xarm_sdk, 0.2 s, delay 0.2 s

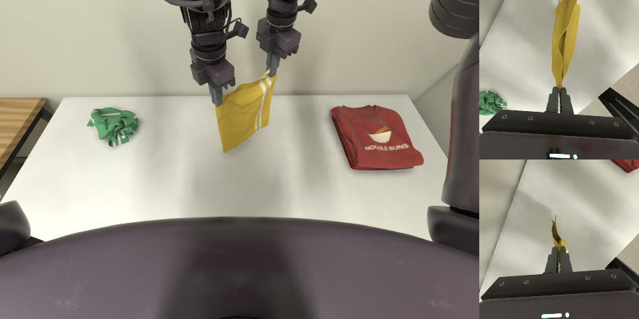R 611 -89 1160, 0 0 -100, -80 -60 0, 4. L 495 67 1157, 1 0 -100, -80 -60 0, 4. Base. Head 0 62. Camera 126 7 1512, 46 0 -89, 0 -100 0
right.set_servo_cartesian([611.3, -89.3, 1160.0, 180.0, 0.1, -53.0])
right.set_gripper_position(28)
left.set_servo_cartesian([494.7, 67.1, 1157.4, -179.8, -0.2, -53.0])
left.set_gripper_position(28)
base.move(0.0, 0.0, 0.0)
head.move(0.1, 61.9)

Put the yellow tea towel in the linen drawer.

right.set_servo_cartesian([609.5, -94.1, 1161.2, 180.3, 0.2, -53.1])
right.set_gripper_position(46)
left.set_servo_cartesian([492.4, 62.3, 1158.7, -179.5, -0.1, -53.1])
left.set_gripper_position(48)
base.move(-43.5, -55.1, -4.3)
